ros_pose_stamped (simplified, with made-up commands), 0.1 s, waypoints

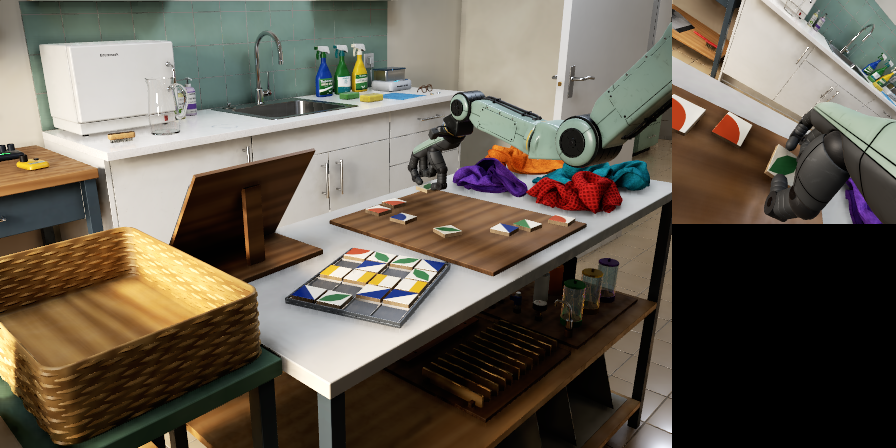R 822 21 47, 0 0 -100, 100 0 0, 25, tips 22 25 129, 22 86 131, 8 53 84, -13 49 74. Base. Camera -402 1029 488, 82 -48 -32, -51 -86 -2
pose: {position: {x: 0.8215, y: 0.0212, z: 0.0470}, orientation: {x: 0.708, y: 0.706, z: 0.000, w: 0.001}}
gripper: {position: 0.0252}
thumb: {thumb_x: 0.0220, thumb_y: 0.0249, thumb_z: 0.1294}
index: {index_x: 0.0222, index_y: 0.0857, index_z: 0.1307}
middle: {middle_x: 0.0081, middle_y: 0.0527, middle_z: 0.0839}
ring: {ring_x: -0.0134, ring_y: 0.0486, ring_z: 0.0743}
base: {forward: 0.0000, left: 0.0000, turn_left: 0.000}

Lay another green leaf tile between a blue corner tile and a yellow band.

pose: {position: {x: 0.7828, y: 0.0840, z: 0.0566}, orientation: {x: 0.682, y: 0.732, z: 0.002, w: -0.002}}
gripper: {position: 0.0104}
thumb: {thumb_x: 0.0220, thumb_y: 0.0309, thumb_z: 0.1274}
index: {index_x: 0.0233, index_y: 0.0777, index_z: 0.1287}
middle: {middle_x: 0.0081, middle_y: 0.0527, middle_z: 0.0785}
ring: {ring_x: -0.0134, ring_y: 0.0496, ring_z: 0.0713}
base: {forward: 0.0007, left: 0.0000, turn_left: 0.000}
